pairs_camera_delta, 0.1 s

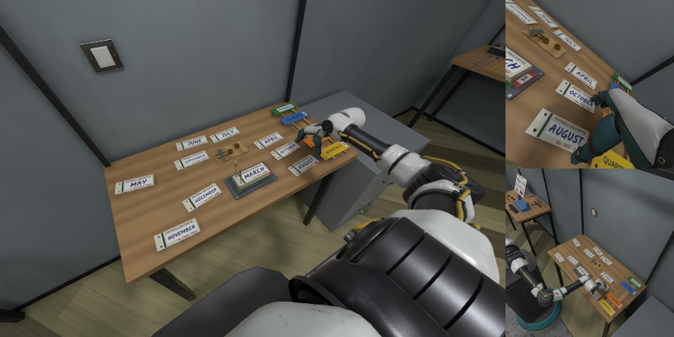R 226 -85 836, -4 66 75, -56 -64 53, 96, tips 15 -12 123, 21 106 124, 4 106 126, -12 107 122, -28 104 102. Base. Head -34 49. Camera 662, 1 -64 -77

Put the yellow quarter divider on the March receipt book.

position x=+0 y=+0 z=+0 rotation rx=+0.1 ry=-0.1 rz=+0.0 thumb thumb_x=+0 thumb_y=+1 thumb_z=+0 index index_x=+0 index_y=+0 index_z=+0 middle middle_x=+0 middle_y=+0 middle_z=+0 ring ring_x=+0 ring_y=+0 ring_z=+0 little little_x=+0 little_y=-1 little_z=+1 | base forward=+36 left=-31 turn_left=-3.1
